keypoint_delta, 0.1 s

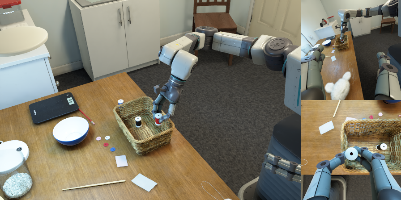R 8 698 787, -41 88 -24, -50 0 86, 8, tips 0 -13 145, 12 13 147, -12 12 146. L 326 537 439, -45 26 85, 88 29 38, 126, tips 0 75 145, 12 -74 147, -12 -74 147. Camera 847, -2 61 79, 100 4 0

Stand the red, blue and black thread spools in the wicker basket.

R467526519512503497515503479t500509496i500493498m500494498 L500500500500500500500500500
